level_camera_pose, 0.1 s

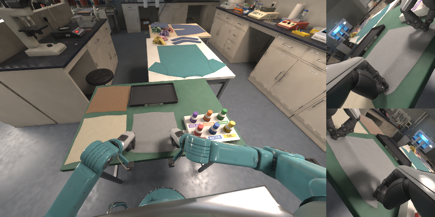R 56 522 214, 0 100 1, -33 -1 95, 0, tips 11 44 120, 21 43 123, 4 53 123. L -149 521 198, 0 100 1, -19 1 -98, 0, tips 11 -43 122, 21 -43 123, 4 -51 123. Base. Head -8 50. Camera 1334, 0 77 64, 100 0 0
R514630303500600501467499595000t500500500i500500500m500500500 L463630299500600501481501402000t500500500i500500500m500500500 B500500500 E500500

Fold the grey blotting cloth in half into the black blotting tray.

R514629303500600500467500595000t506514494i498488494m500498499 L463629300500600501481501402000t507482492i498512494m500503498 E499500
